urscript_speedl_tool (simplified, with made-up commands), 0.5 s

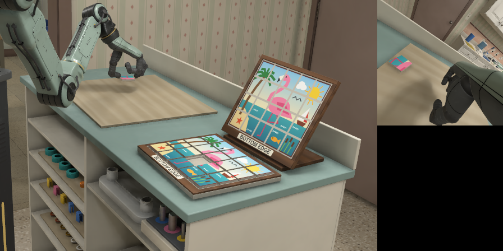R -185 553 1933, -1 100 -1, 95 1 32, 29, tips 22 23 128, 22 90 131, 8 53 90, -14 48 80. Base. Camera 611, 2 35 94, 100 -7 0

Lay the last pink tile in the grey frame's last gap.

speedl(in_tool([0.203, 0.047, 0.013, -0.01, -0.01, 0.07]), a=5)
rq_move(189)
set_thumb([0.000, 0.000, 0.000])
set_index([0.000, 0.000, 0.000])
set_middle([0.000, 0.000, 0.000])
set_ring([0.000, 0.000, 0.000])
set_base([0.000, 0.000, 0.000])
